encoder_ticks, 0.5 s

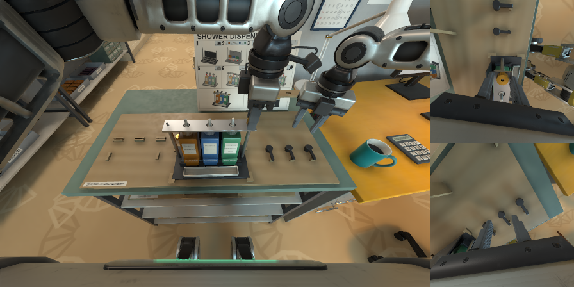R joints 118 55 -125 106 103 -75 68, 430 -274 121, 0 0 -100, -39 -92 0, 42. L joints 106 -2 -94 82 106 -88 164, 387 -92 186, 0 0 -100, -99 16 0, 34. Torso joints 389. Base. Head 0 52. Camera 115 0 435, 62 0 -79, 0 -100 0
3396,2675,622,3257,3216,1196,2818,42,3251,2024,977,2985,3259,1050,3916,34,389,0,0,2048,2049,2640

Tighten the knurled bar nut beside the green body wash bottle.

3396,2675,623,3257,3216,1196,2818,42,3224,2025,1009,2987,3225,1021,3501,12,389,0,0,2048,2051,2639
